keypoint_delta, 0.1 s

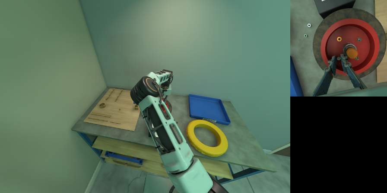R 150 603 602, 1 100 1, -99 1 12, 18. Base. Camera 1593, 0 65 76, 100 0 0

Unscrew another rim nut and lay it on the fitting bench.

R500500500496500501505500499 B500500500
